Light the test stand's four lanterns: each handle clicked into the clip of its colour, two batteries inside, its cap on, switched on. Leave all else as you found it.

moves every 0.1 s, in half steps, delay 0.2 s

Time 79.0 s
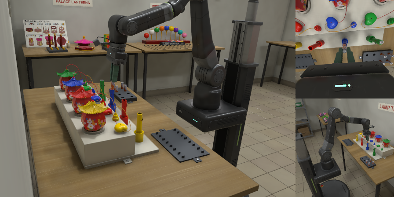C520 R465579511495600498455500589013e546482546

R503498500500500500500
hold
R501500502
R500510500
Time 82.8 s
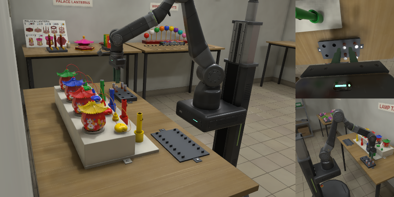C520 R462599572500600500454500589024e535484566

R503520500
hold
hold
R502498499
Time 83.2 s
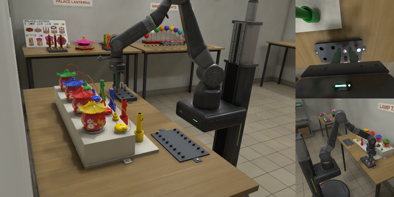C520 R462605572500600500454500589024e532485566

hold
hold
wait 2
R503494500
R503486500
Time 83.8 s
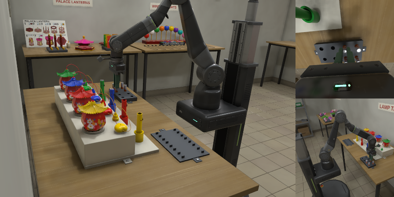C520 R462605572500600500454500589013e532485566

R503472498
R504460492
R509452473498500504500
R517448449496500508500
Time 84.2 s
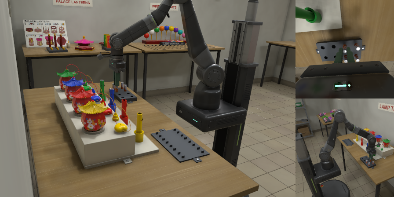C520 R463600572500600500454500589013e535484566

R524454423494500512500
R528462405493500513500
R531468393491500515500
R532470387489500516500
